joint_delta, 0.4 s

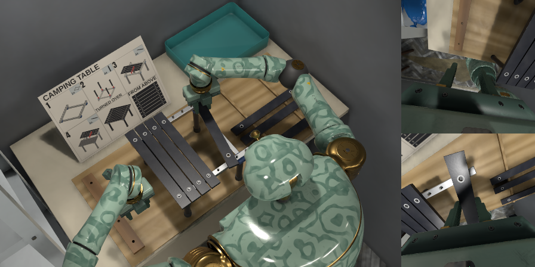R joints 96 23 -77 85 -138 128 30, 526 -107 235, -1 0 -100, -25 -97 0, 33. L joints 130 66 -108 132 -108 109 28, 354 268 259, 0 0 -100, -2 -100 0, 50. Torso joints 325. Base. Camera -177 406 1557, 41 -29 -86, -62 -78 -3

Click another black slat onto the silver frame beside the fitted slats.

R512372479409518463438490 L499500500500500499501500 B500500500
